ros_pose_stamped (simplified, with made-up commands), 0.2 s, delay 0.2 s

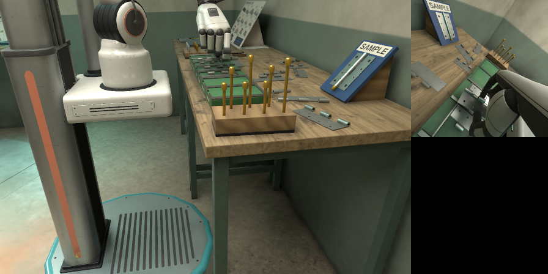R 386 171 904, 3 10 -99, 10 -99 -9, 24, tips 23 36 156, 24 97 156, 9 64 89, -15 61 79, -31 60 72. Base. Camera 165 -906 1118, 13 89 -43, 99 -16 -2
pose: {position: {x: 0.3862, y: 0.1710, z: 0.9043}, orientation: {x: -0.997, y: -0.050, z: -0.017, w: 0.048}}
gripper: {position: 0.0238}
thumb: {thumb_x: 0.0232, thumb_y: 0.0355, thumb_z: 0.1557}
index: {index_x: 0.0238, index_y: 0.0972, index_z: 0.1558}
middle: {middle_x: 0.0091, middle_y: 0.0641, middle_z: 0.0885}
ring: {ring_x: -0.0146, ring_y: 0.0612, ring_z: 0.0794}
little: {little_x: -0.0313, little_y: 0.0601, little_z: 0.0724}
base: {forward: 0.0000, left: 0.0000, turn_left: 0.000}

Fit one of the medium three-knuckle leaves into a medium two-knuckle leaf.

pose: {position: {x: 0.3716, y: 0.1531, z: 0.8819}, orientation: {x: -0.999, y: 0.003, z: -0.010, w: 0.049}}
gripper: {position: 0.0089}
thumb: {thumb_x: 0.0262, thumb_y: 0.0554, thumb_z: 0.1468}
index: {index_x: 0.0259, index_y: 0.0829, index_z: 0.1512}
middle: {middle_x: 0.0091, middle_y: 0.0641, middle_z: 0.0884}
ring: {ring_x: -0.0150, ring_y: 0.0617, ring_z: 0.0790}
little: {little_x: -0.0307, little_y: 0.0600, little_z: 0.0724}
